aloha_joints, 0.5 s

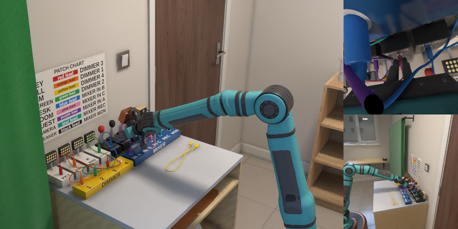R joints -29 13 103 -48 13 54, 842 388 63, 79 25 -56, -30 95 0, 12. Camera -710 1126 949, 76 -50 -41, -54 -84 2
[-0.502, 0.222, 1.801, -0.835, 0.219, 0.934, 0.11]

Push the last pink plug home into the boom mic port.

[-0.501, 0.235, 1.814, -0.898, 0.206, 1.000, 0.00]
